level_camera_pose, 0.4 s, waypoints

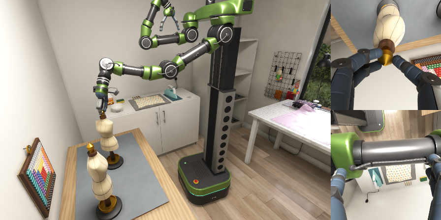R 37 -27 1451, 0 100 0, -96 0 -29, 126, tips 0 -75 146, 12 74 147, -12 74 147. L -365 366 794, -23 97 0, 3 1 -100, 15, tips 0 18 146, 12 -14 145, -12 -13 144. Base. Camera 1599, -2 43 90, 100 5 0
R509493613500600500404500471126t500500500i500500500m500500500 L409592449477597500503501400015t500500500i500500500m500500500 B500500500

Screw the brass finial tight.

L408593448478597501494500400000t500475487i500514495m500513496
